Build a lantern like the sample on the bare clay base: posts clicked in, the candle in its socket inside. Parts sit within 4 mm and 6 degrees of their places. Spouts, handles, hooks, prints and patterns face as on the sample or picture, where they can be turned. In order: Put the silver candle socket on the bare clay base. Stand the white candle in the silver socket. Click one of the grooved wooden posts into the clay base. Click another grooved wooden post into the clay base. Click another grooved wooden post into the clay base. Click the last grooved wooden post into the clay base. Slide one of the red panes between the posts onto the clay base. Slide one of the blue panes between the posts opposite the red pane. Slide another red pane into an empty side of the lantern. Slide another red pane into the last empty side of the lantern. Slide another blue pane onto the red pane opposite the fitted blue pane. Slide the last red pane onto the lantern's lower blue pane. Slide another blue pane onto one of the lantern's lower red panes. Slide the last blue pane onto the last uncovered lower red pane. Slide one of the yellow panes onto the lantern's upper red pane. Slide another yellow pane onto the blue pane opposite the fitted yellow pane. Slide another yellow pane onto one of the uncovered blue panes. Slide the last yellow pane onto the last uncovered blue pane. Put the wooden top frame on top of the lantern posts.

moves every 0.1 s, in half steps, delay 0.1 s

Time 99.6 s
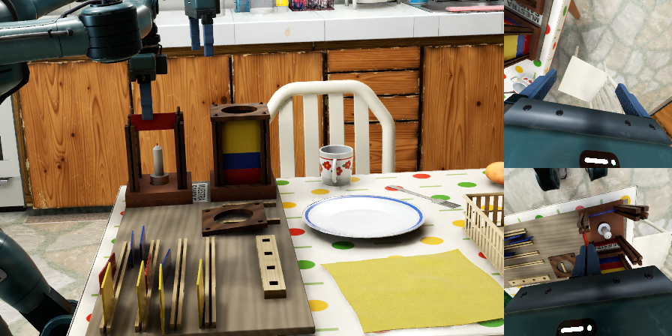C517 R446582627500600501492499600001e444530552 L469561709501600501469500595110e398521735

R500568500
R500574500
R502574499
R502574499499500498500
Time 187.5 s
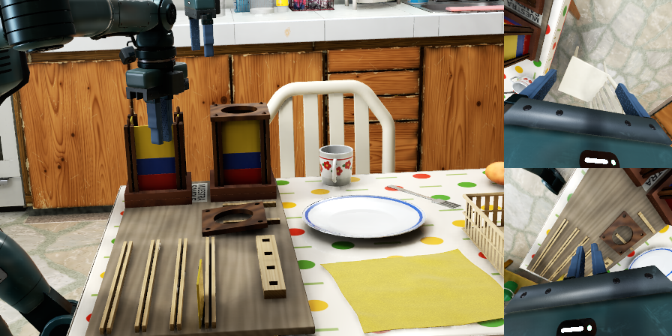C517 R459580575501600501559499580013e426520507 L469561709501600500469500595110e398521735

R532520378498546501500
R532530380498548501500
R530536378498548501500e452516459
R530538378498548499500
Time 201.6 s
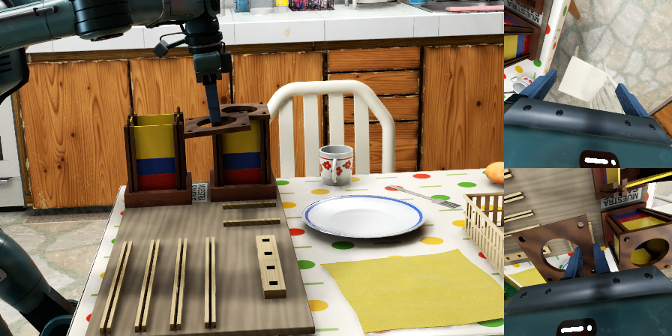C517 R478578615509600502494498600021e442519545 L469561709501600501469500595110e398520735

R411494602500500508500
R411500602500500506500
R414500597500500506500
R428500581500500506500
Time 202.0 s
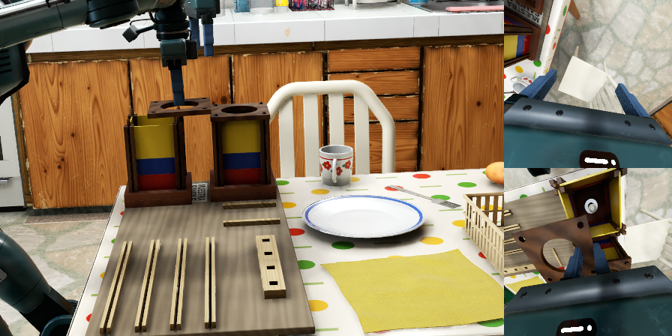C517 R459575636504600501494499600021e441517562 L469561709501600501469500595110e398521735

R447502559
R471508532
R489512513
R499514502
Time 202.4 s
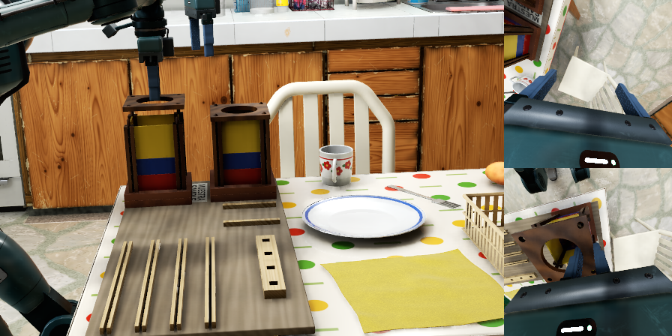C517 R447576650501600501494499600021e439518575 L469561709501600501469500595110e398521735

R500512500
R500508500
hold
hold
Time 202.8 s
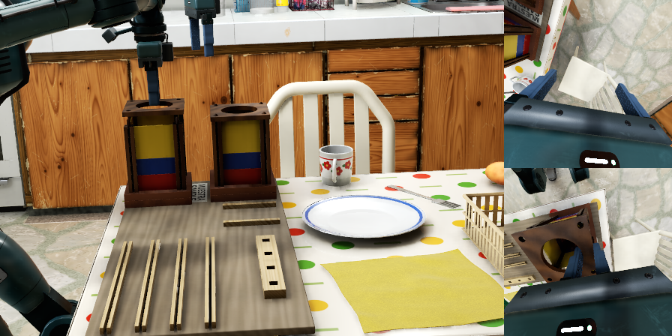C517 R447578650501600501494499600021e439519575 L469561709501600501469500595110e398521735

hold
R500502500500498500500
R499504502
R497506503499498498500
R499508502
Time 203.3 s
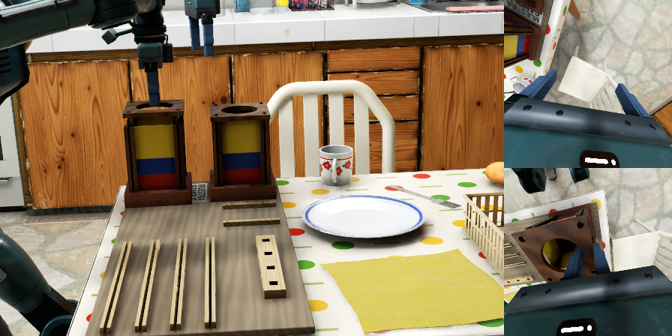C517 R447579650501600501493499600021e439519575 L469561709501600501469500595110e398521735

R500510500
R500512500
R500512500
R499514498500500500500
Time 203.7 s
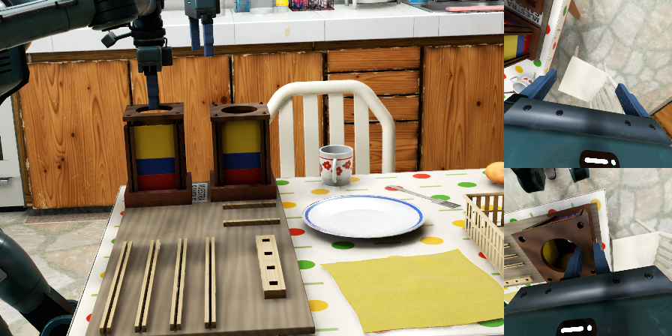C517 R446581651501600501493499600021e439520576 L469561709501600501469500595110e398521735

R500500500
R502496499
hold
hold
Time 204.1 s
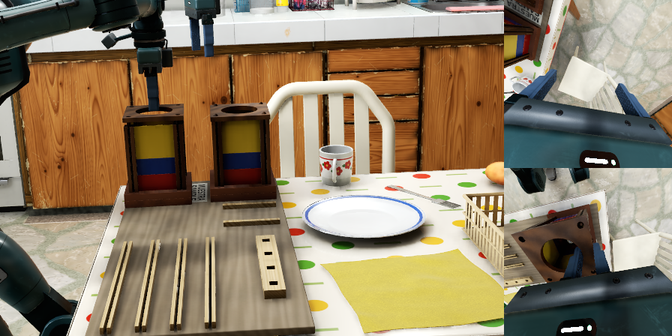C517 R446581651501600501492499600021e440521576 L469561709501600500469500595110e398521735

hold
hold
R501498498501500498516
hold
R499486498499500498500
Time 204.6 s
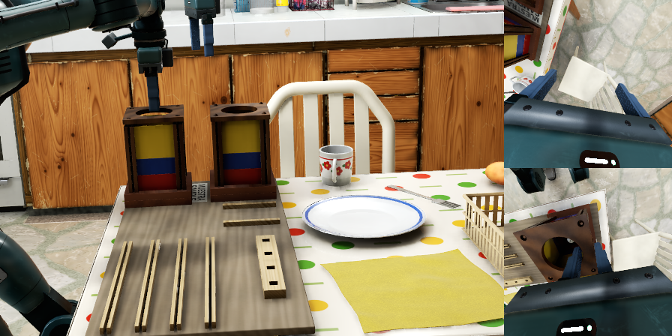C517 R446581650501600502492498600030e440521575 L469561709501600500469500595110e398521735

R498474501498500499540
R498476492499500498540
R500488484500500500540
R503498472
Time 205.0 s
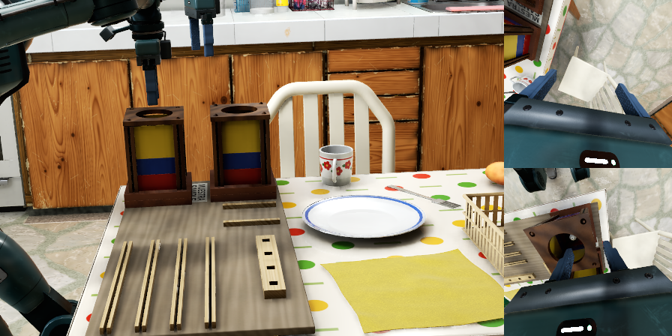C517 R446577649502600501492499600059e439518575 L469561709501600500469500595110e398521735

R504502468
R503504466
R503504466
R503504470
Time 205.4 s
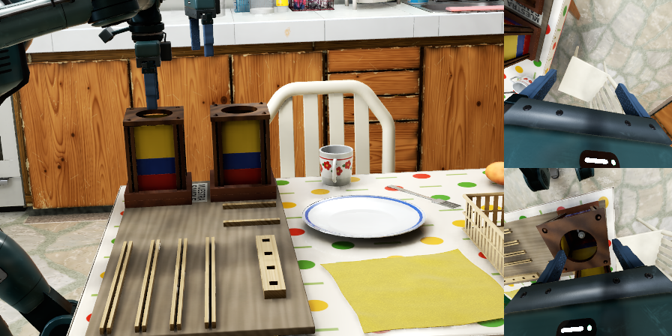C517 R447577643502600501492499600086e441518568 L469561709501600500469500595110e398521735

R502504477
R501502487
hold
hold
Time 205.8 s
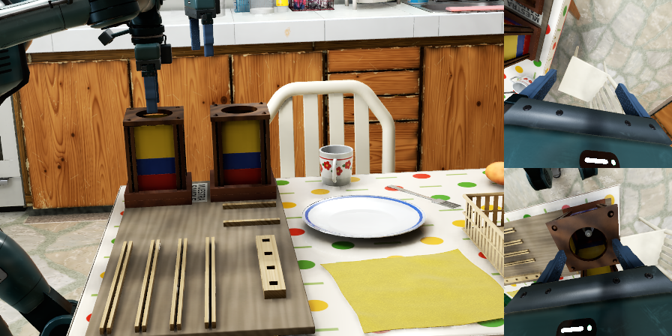C517 R447578639502600501492499600086e442518563 L469561709501600500469500595110e398521735

hold
R498504501
R499508502499500502500
R499512502
R500512500
R502512499
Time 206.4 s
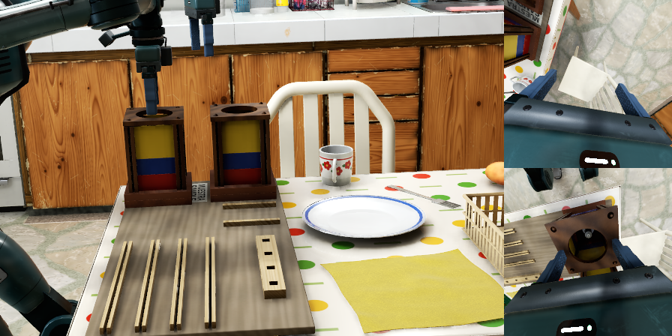C517 R447579639501600500492500600086e442519564 L469561709501600501469500595110e398521735

R502512499
R500512500
R499512498
R500518500
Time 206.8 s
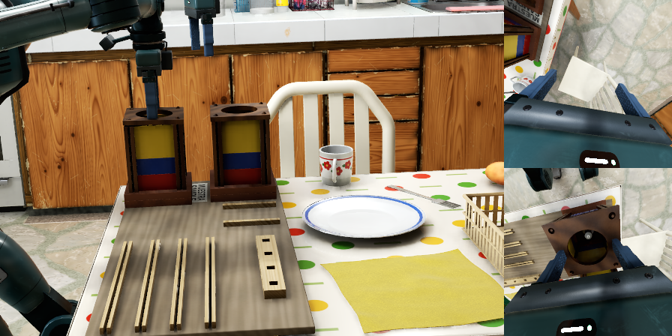C517 R447581639501600501492499600086e442520564 L469561708501600501469500595110e398520735

R500522500
R500524500
R500528500
R499532498
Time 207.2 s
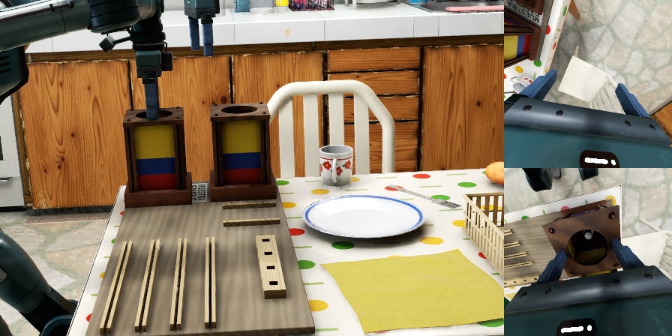C517 R447581639501600501493499600086e442520564 L469561708501600501469500595110e398520735

R499538498
R499542498
R499548498
R504502501
R502502499
hold
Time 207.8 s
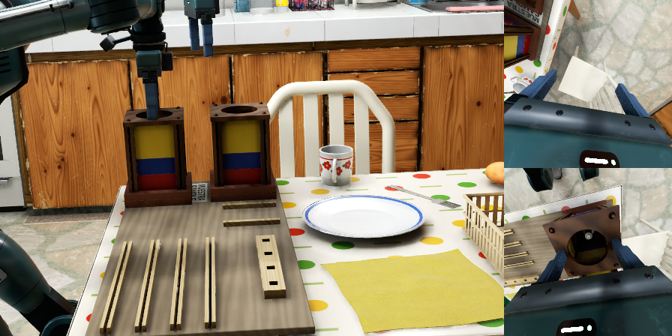C517 R448581639500600500492500600086e442520564 L469562709501600501469500595110e398521735

hold
L500500500
hold
hold
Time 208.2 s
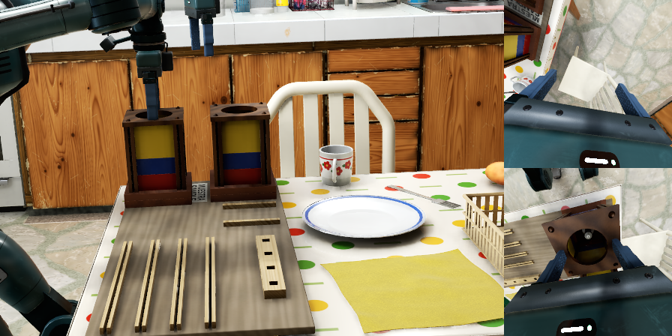C517 R447581639501600501493499600086e442520564 L469561709501600500469500595110e398521735

R498490499
R498468499
R501446496
R501434487
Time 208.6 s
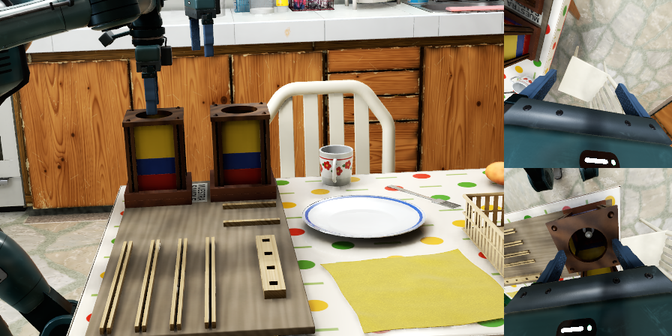C517 R447577639501600501492500600086e442519564 L469561709501600501469500595110e398521735

R502434462
R504440429
R504458400
R506480383
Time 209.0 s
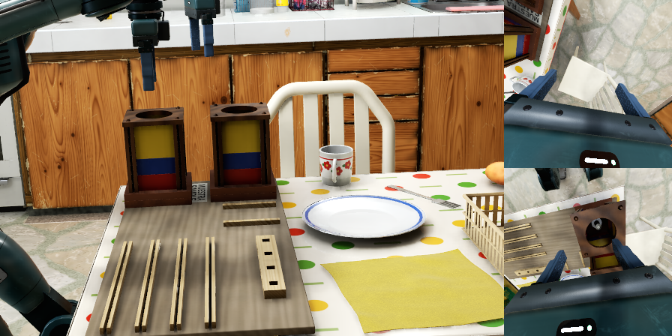C517 R448564628501600501493499600086e441513556 L469561709501600500469500595110e398521735

R507496378e482500385
R506502381
R504504404
R503506433
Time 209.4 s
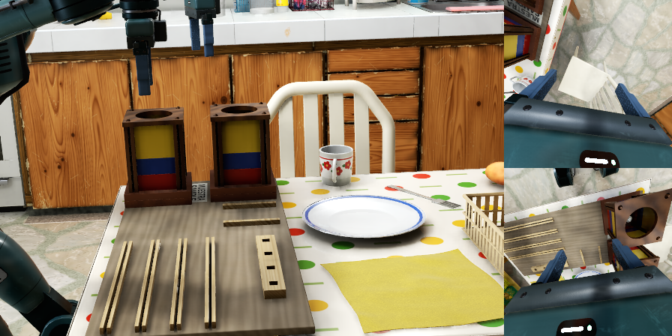C517 R449563603501600501493499600086e437512531 L469561709501600500469500595110e398520735

R503504464
hold
hold
hold
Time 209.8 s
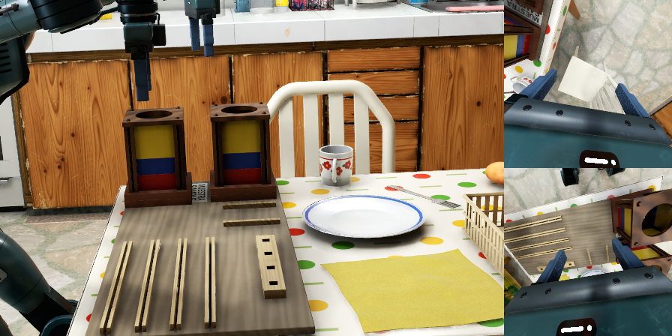C517 R449563596501600501492499600086e434514523 L469561709501600500469500595110e398521735

hold
hold
hold
hold
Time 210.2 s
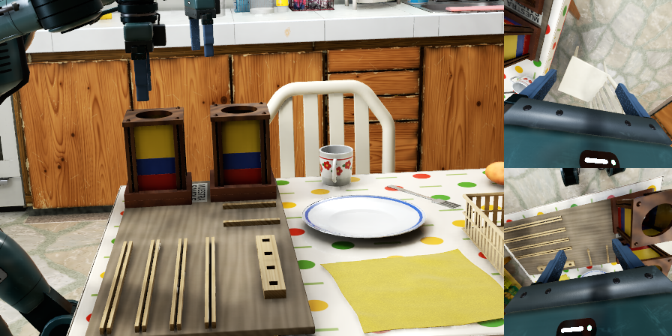C517 R449563596501600500492500600086e434514523 L469561709501600501469500595110e398521735

hold
hold
hold
hold
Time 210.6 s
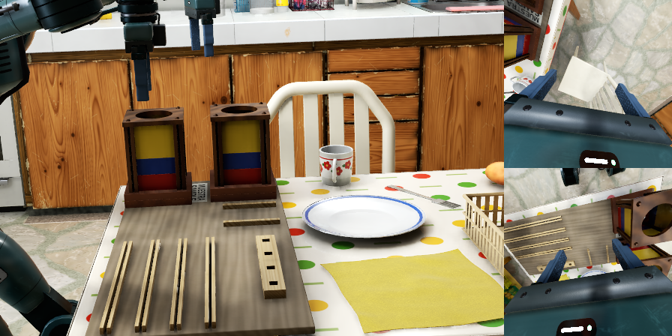C517 R449563596501600500492500600086e434514523 L469561709501600501469500595110e398520735

done
